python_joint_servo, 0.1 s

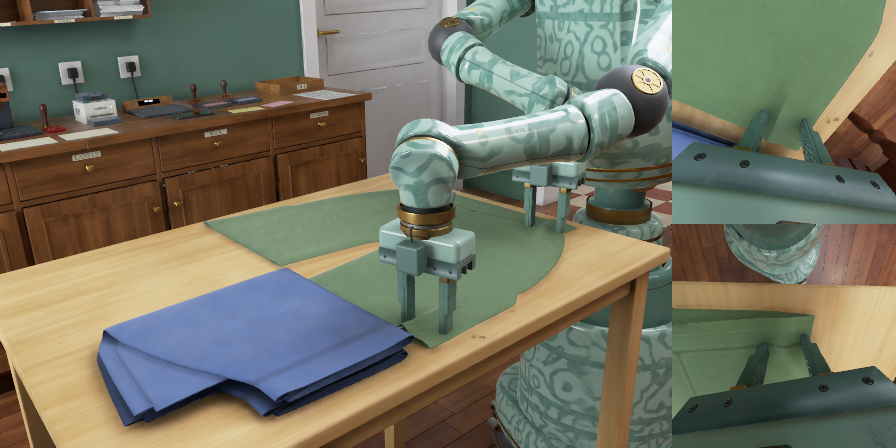R joints 77 -20 -112 84 -134 88 -134, 259 156 15, 0 0 -100, -63 78 0, 44. L joints 57 31 -32 45 76 -105 70, 578 420 14, 0 0 -100, -63 78 0, 44. Torso joints 322. Base. Camera 831 1107 406, -19 -92 -34, -97 22 -5
right.servo_j([1.344, -0.344, -1.955, 1.472, -2.343, 1.539, -2.344])
right.gripper.move(0.044)
left.servo_j([0.997, 0.538, -0.557, 0.788, 1.328, -1.827, 1.217])
left.gripper.move(0.044)
torso.move(0.322)
base.move(0.000, 0.000, 0.000)

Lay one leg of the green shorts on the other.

right.servo_j([1.344, -0.341, -1.964, 1.473, -2.352, 1.535, -2.339])
right.gripper.move(0.039)
left.servo_j([1.003, 0.528, -0.561, 0.772, 1.321, -1.817, 1.212])
left.gripper.move(0.040)
